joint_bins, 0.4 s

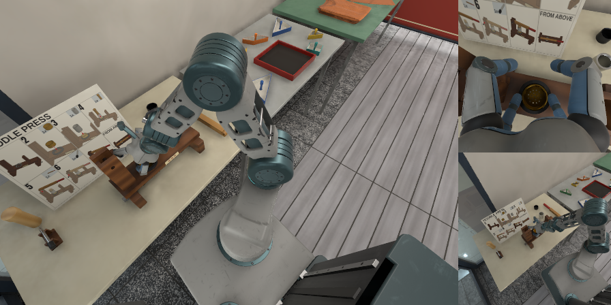R joints 63 -103 21 129 12 -9 151, 532 94 147, 60 23 -76, -24 -85 -46, 90, tips 0 -55 157, 53 0 157, 0 54 157, -53 0 157. Torso joints 591. Base. Camera -7 116 790, 41 -36 -83, -66 -75 0

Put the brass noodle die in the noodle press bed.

127 130 126 125 127 132 126 162 128 127 129 128 128 128 128 128 128 128 128 128 128 128 128 128
